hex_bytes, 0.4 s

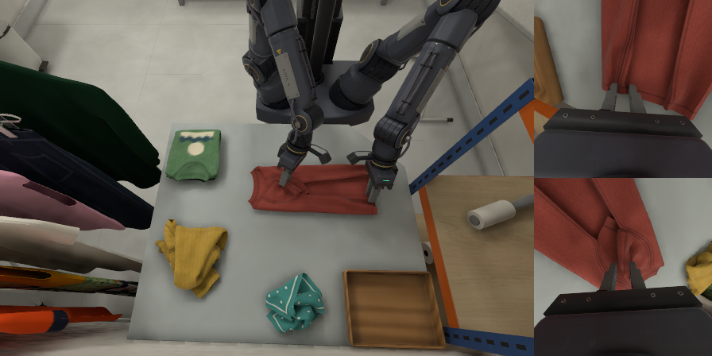R 45 781 360, -22 91 -35, -48 -42 -77, 22. L 307 788 309, 0 91 -41, 2 41 91, 21. Base. Camera 817, -2 91 42, 100 2 0

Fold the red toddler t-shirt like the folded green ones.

7FE7877C799C809806C518048747D562E7FF7FED00800800800
